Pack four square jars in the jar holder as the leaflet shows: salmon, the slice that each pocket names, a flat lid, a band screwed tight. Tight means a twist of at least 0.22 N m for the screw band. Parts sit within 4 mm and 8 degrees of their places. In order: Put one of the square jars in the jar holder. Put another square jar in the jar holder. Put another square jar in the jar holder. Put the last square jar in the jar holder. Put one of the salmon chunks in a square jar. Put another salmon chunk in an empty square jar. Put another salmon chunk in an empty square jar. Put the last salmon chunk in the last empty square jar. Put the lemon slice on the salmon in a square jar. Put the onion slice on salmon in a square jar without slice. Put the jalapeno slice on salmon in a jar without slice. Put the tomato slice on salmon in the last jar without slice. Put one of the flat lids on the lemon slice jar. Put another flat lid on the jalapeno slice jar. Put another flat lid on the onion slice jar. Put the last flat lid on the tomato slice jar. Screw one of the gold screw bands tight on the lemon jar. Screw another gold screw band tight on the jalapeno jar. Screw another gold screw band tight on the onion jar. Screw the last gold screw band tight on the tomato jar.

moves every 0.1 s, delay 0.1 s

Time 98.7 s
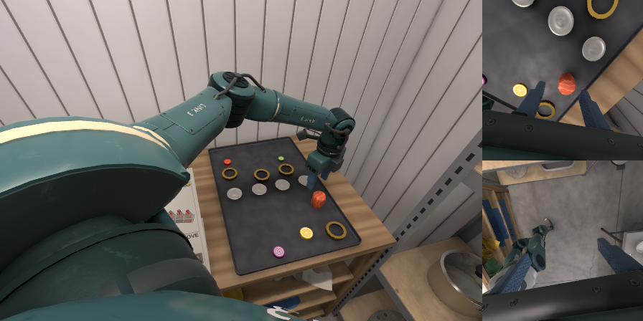C543 R583554159500600500533500406110e531525113 L564636369499600500582501558057e497553348 E550542

L502510500
hold
L500500501
hold
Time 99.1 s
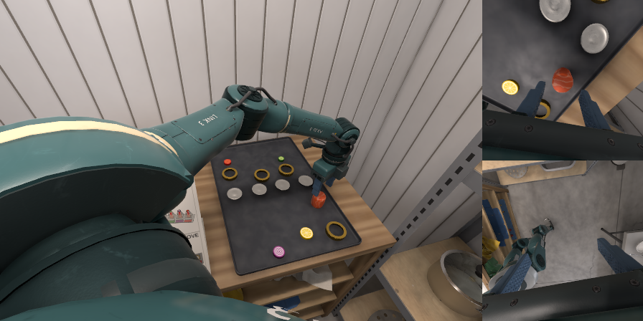C543 R583554159500600500533500406110e531525113 L567641368500600500582500558057e501557345 E550542

L500501500
L500506500
L500511499
L501515499
L500518499500500500496
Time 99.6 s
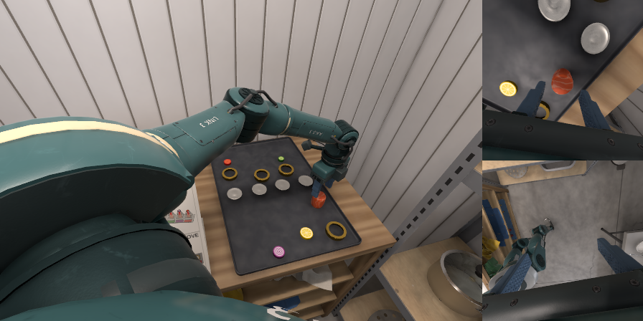C543 R583554159500600500533500406110e531525113 L567643368500600500581500558057e502558344 E550542

L500515500
L500510500
L500505500
hold
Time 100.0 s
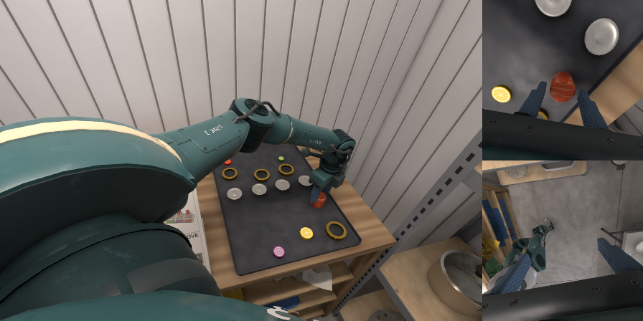C543 R583554159500600500533500406110e531525113 L567650368500600500581500558053e504562342 E550542

L500500500
L500500500501500500485
hold
L500500500500500500500
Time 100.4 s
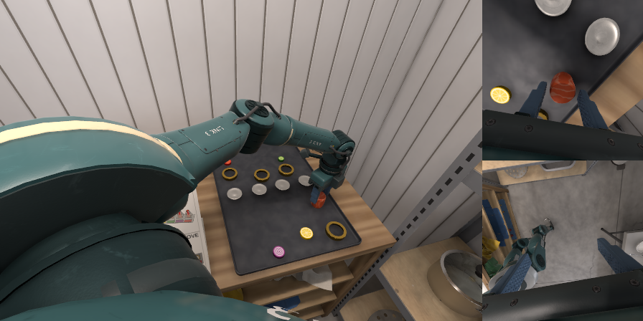C543 R583554159500600500533500406110e531525113 L567650368500600500582500558047e504563342 E550542

hold
L500498500
L500491500
L500483501
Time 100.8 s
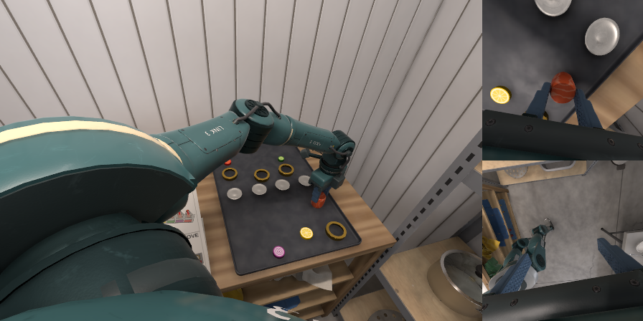C543 R583554159500600500533500406110e531525113 L567650368500600500582500558040e504562342 E550542

L500480500e495484506
L500482500
L500489500
L500496500
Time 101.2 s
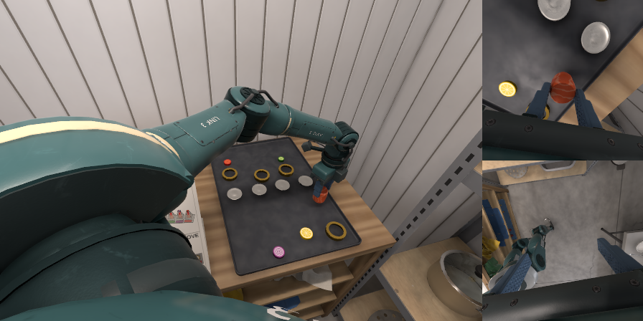C543 R583554159500600500533500406110e531525113 L567642368500600500582499558040e502557345 E550542

hold
hold
L500492499
L497482500
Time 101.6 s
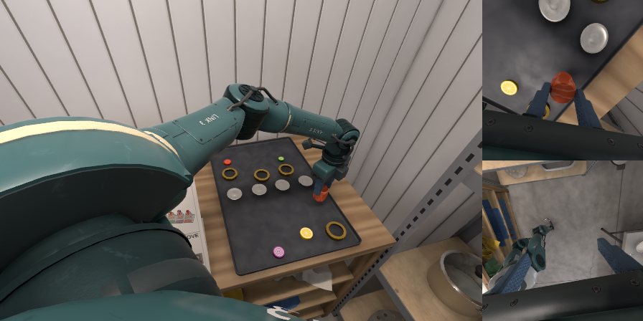C543 R583554159500600500533500406110e531525113 L567641368500600500581500558040e501557345 E550542

L489470502
L480463503
L468465505
L458473506
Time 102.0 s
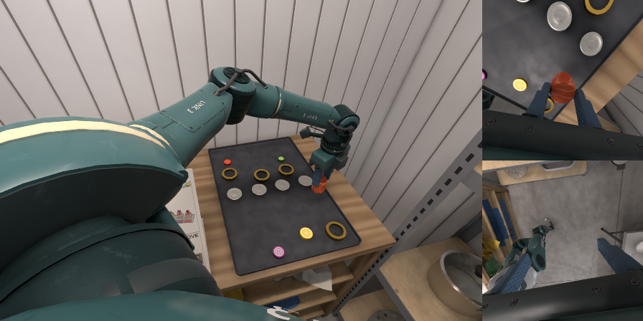C543 R583554159500600500533500406110e531525113 L562629369500600501582499558040e493549350 E550542

L452482507
L449489507
L448495507
L447498508499500501500
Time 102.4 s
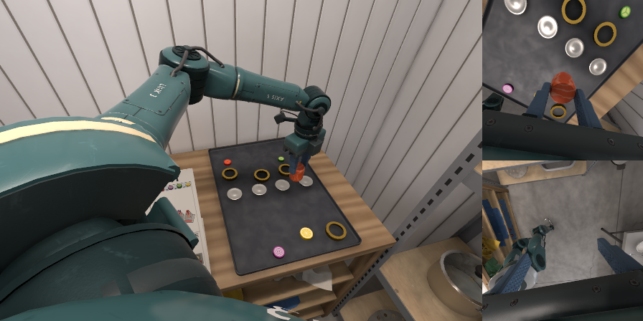C543 R583554159500600500533500406110e531525113 L542620372501600501582499558040e472543354 E550542

L447500508
L448500507
L448500507
L448500507
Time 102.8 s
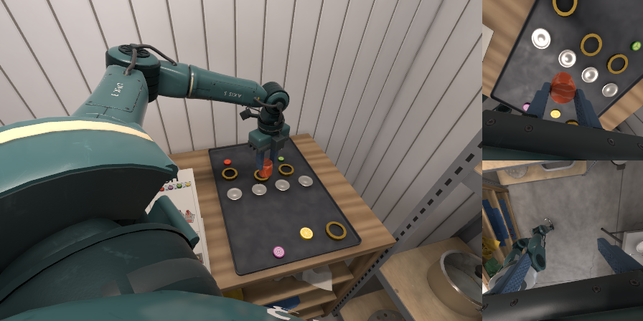C543 R583554159500600500533500406110e531525113 L519620376500600500582500558040e450542352 E550542

L448500508
L448500508
L448501507
L448500507
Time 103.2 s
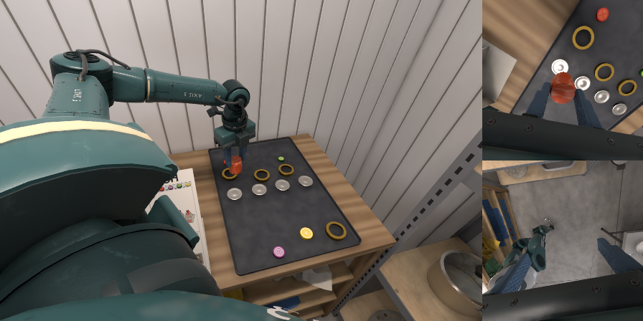C543 R583554159500600500533500406110e531525113 L495620380500600500582500558040e432543346 E550542

L448500508
L447500508
L448500507e475505477
L449500507e478507477
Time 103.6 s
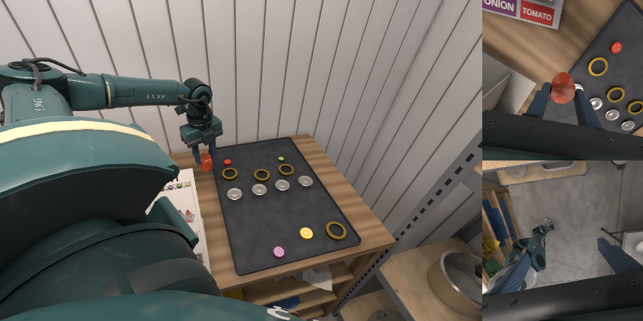C543 R583554159500600500533500406110e531525113 L472620384500600500582500558040e417543336 E550542

L449500507
L448500508
L447500508499500500500
L448500508
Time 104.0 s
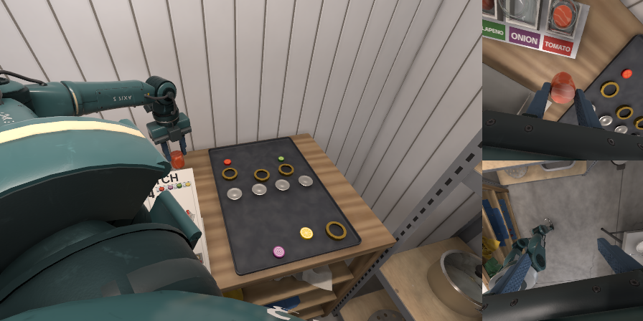C543 R583554159500600500533500406110e531525113 L449620388500600500582500558040e408545327 E550542

L449501507e491503487
L448502507e493504489
L449504507e496503493
L453507507
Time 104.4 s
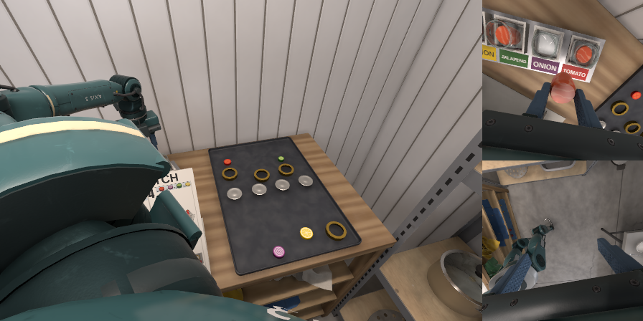C543 R583554159500600500533500406110e531525113 L426620391500600500582500558040e404546322 E550542

L467508505
L481508503
L492505502
L498502501
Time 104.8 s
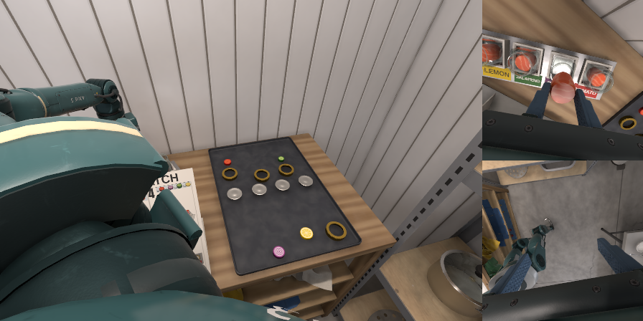C543 R583554159500600500533500406110e531525113 L410624394500600500582500558040e405547322 E550542

hold
hold
L501506500
L501512500
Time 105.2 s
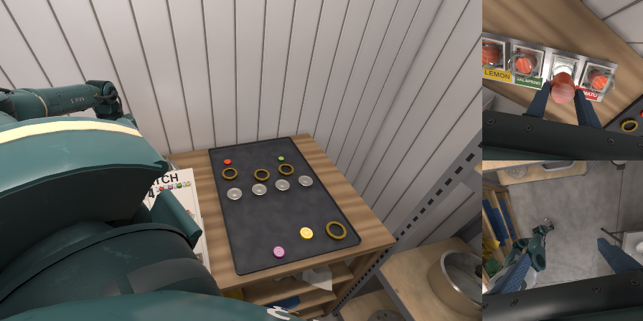C543 R583554159500600500533500406110e531525113 L410625394500600500582500558040e405547322 E550542

L501516500
L500517500
L500517500
L500516500
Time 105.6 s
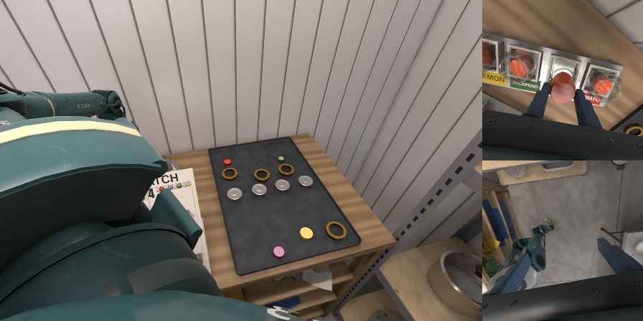C543 R583554159500600500533500406110e531525113 L410632394500600500582500558040e407547325 E550542

L500515500
L500512500
L500506500
L500502500500500500521
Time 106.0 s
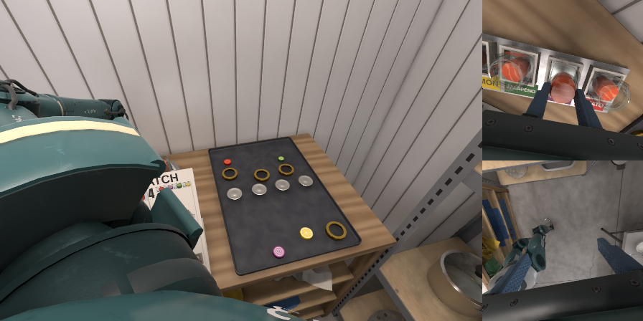C543 R583554159500600500533500406110e531525113 L410638394500600500582500558040e409547328 E550542

hold
hold
hold
hold
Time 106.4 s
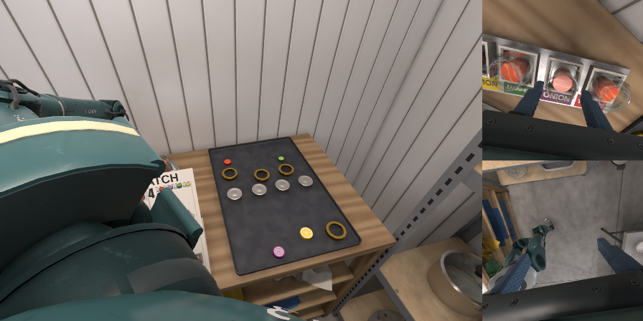C543 R583554159500600500533500406110e531525113 L410638394500600500582500558061e410547328 E550542

hold
L501492499
L504484499
L517479498
L533480497500501500493
